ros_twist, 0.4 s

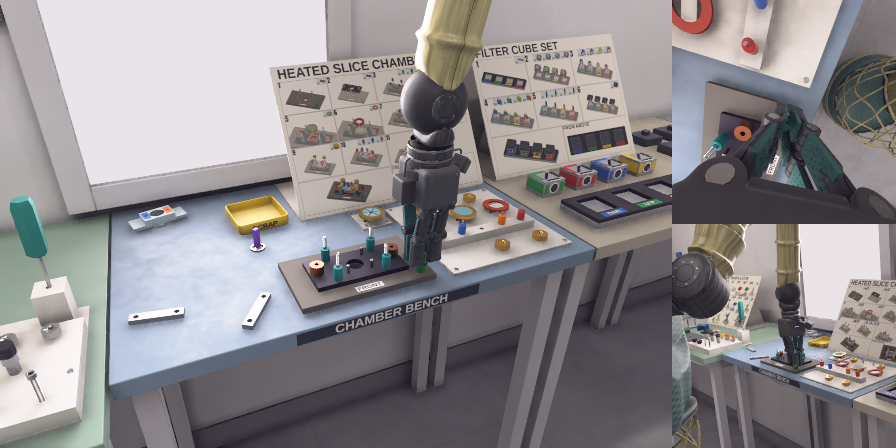R 500 -329 43, 0 0 -100, -78 63 0, 6. Base. Camera 298 285 440, 44 -76 -48, -87 -49 -2

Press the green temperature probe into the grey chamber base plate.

twist: {linear: {x: -0.001, y: -0.001, z: 0.004}, angular: {x: 0.00, y: 0.01, z: 0.00}}
gripper: {position: 0.017}
cmd_vel: {linear: {x: 0.000, y: 0.000}, angular: {z: 0.000}}
